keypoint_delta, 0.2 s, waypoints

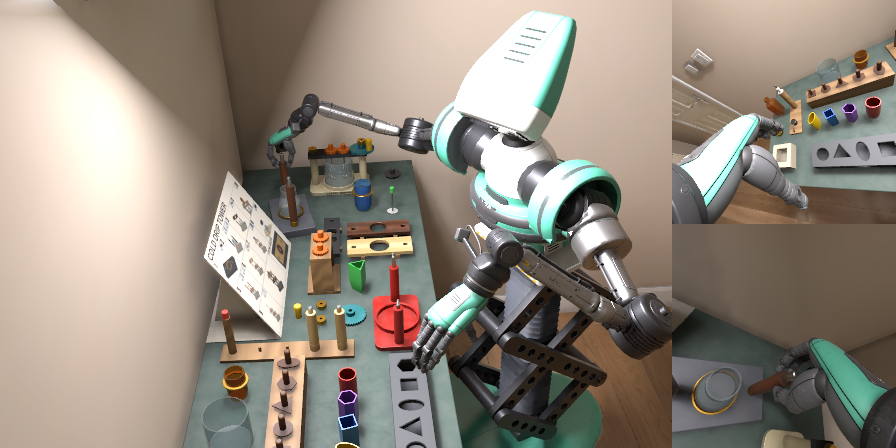R -246 1063 2002, 1 100 0, -97 1 25, 17, tips 14 31 124, 24 63 125, 5 63 125, -10 40 60, -21 40 54. L 131 917 978, 0 100 0, 91 0 41, 96, tips 15 12 123, 21 -106 124, 4 -106 125, -12 -107 122, -28 -104 102. Base. Camera 1226, -4 54 84, 100 8 0

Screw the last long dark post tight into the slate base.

R499499500481501493518500503t502516495i498492498m500493497r500501497l500501498 L500500500 B500500500
